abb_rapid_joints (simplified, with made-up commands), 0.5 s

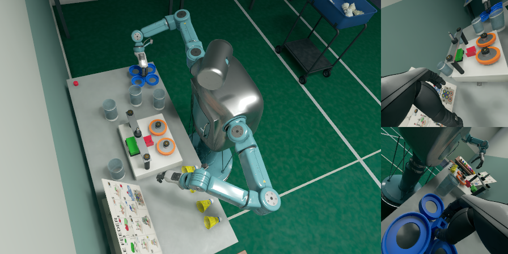R joints 94 105 -98 104 127 -73 -96, 316 -467 96, 0 -1 -100, 12 99 0, 21, tips 15 28 124, 21 63 125, 4 64 125. L joints 68 84 -43 126 97 -65 -4, 443 297 222, 0 0 -100, -71 70 0, 85, tips 15 3 125, 21 -97 126, 4 -96 125. Torso joints 192. Base. Camera 657 614 1330, -31 -42 -85, -91 40 13
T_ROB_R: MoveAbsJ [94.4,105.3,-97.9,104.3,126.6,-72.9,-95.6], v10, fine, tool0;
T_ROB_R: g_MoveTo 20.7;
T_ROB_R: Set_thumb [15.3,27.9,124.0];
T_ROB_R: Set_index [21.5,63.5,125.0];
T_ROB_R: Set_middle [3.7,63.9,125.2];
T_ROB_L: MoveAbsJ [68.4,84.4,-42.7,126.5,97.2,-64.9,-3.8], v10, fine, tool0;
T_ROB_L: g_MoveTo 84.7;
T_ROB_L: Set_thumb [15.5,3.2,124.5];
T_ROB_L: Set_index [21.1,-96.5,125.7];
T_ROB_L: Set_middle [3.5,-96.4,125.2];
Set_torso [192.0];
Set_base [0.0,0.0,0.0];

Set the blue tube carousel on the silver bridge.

T_ROB_R: MoveAbsJ [100.9,105.4,-81.2,110.5,128.8,-87.2,-77.9], v300, fine, tool0;
T_ROB_R: g_MoveTo 5.7;
T_ROB_R: Set_thumb [17.2,46.6,118.8];
T_ROB_R: Set_index [20.9,51.7,121.2];
T_ROB_R: Set_middle [3.9,57.1,123.0];
T_ROB_L: MoveAbsJ [68.6,84.4,-42.6,126.4,97.4,-65.1,-3.8], v10, fine, tool0;
T_ROB_L: g_MoveTo 84.6;
T_ROB_L: Set_thumb [15.6,3.1,124.6];
T_ROB_L: Set_index [21.0,-96.7,125.7];
T_ROB_L: Set_middle [3.6,-96.6,125.2];
Set_torso [190.7];
